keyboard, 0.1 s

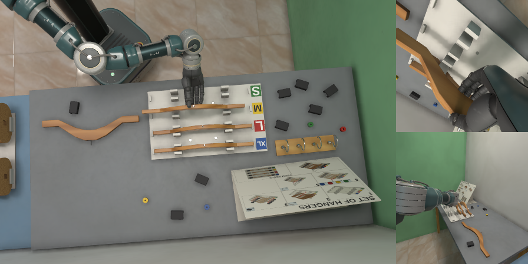R -38 1195 257, 3 9 -100, -1 100 9, 35, tips 14 22 124, 20 72 125, 5 72 125, -12 73 121, -28 69 109. Base. Camera 2119, 0 99 13, 100 1 0

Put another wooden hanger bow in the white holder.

> d5 f2 w1 k1 x15
